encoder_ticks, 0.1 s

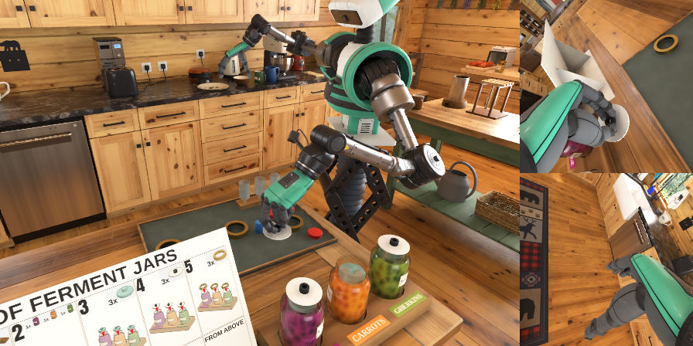R joints 93 64 -72 121 -110 89 -121, 433 -215 1273, -1 0 -100, 100 -7 -1, 96, tips 15 -12 123, 21 106 124, 4 106 125, -13 107 122, -28 104 102. L joints -24 44 50 109 49 -79 7, 311 591 1097, 1 0 -100, -90 -44 -1, 9, tips 15 -34 124, 24 -57 125, 6 -59 125, -10 -42 56, -22 -42 51. Torso joints 421. Base. Camera 371 1212 1547, -3 -89 -46, -100 3 1
3106,2778,1224,3428,797,3059,668,96,15,-12,123,21,106,124,4,106,125,-13,107,122,-28,104,102,1769,2546,2622,3292,2602,1153,2123,9,15,-34,124,24,-57,125,6,-59,125,-10,-42,56,-22,-42,51,421,0,0,2048

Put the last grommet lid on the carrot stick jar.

3106,2777,1224,3428,796,3060,669,96,15,-12,123,21,106,124,4,106,125,-13,107,122,-28,104,102,1739,2532,2726,3282,2625,1109,2080,0,16,-46,121,23,-51,123,6,-52,122,-11,-42,56,-21,-41,52,421,0,0,2048
